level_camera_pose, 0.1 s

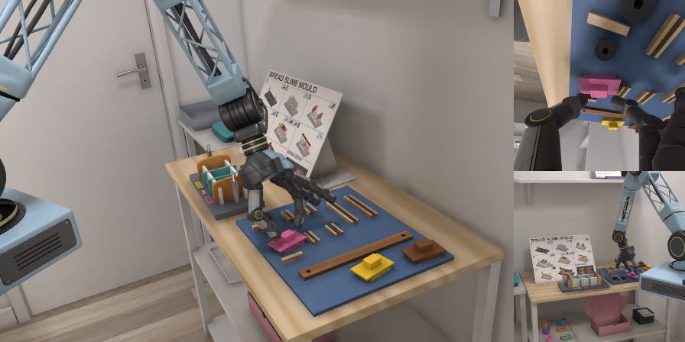R 4 568 931, 27 90 -35, 80 0 60, 41, tips 0 -33 176, 30 124 157, 0 31 178, -30 124 157. Camera 633, -4 42 91, 99 11 0
R501642483527590465580500560041t500500500i500500500m500500500r500500500

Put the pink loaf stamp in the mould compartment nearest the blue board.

R501645483527590465580500560041i500500501r500499501
